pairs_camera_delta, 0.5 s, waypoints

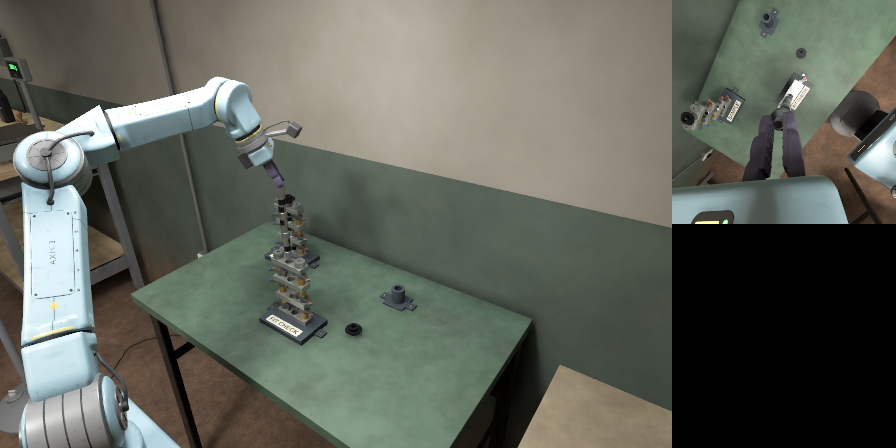R -125 -96 983, 46 76 45, 9 47 -88, 11. Base. Camera 767, -5 -88 -47

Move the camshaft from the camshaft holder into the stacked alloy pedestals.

position x=+1 y=+10 z=+4 rotation rx=+0.4 ry=+0.1 rz=-0.1 grip=-11 | base forward=+0 left=+0 turn_left=+0.0
